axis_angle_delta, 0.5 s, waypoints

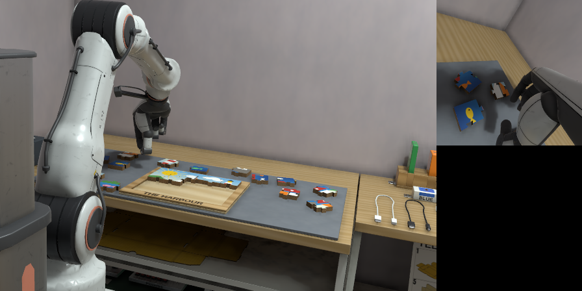R 718 164 45, 2 -1 -100, 82 57 1, 28, tips 23 33 155, 24 101 157, 9 62 106, -14 57 94, -31 55 85. Base. Camera -592 -445 434, 93 27 -24, 29 -95 8

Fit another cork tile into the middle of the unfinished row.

position: 3.6 4.5 -0.3; rotation: 0.01 0.01 1.00 35.4; gripper: 2.8; thumb: 0.0 0.0 0.0; middle: 0.0 0.0 0.0; ring: -0.1 0.0 -0.1; little: 0.1 0.0 -0.1
